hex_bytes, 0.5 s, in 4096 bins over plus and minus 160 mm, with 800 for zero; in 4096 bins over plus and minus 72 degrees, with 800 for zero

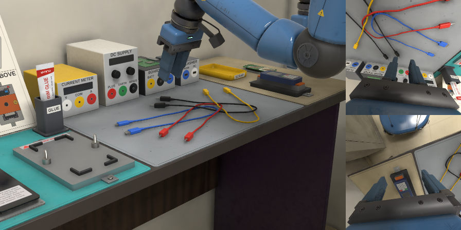R 351 298 1270, 0 100 0, -83 0 -56, 94. L -7 291 1125, -26 93 26, -71 0 -71, 31. Base. Camera 400, 0 33 94, 100 0 0

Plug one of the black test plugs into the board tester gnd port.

8008008008008008000006095A5A347348015EFAAE800800800
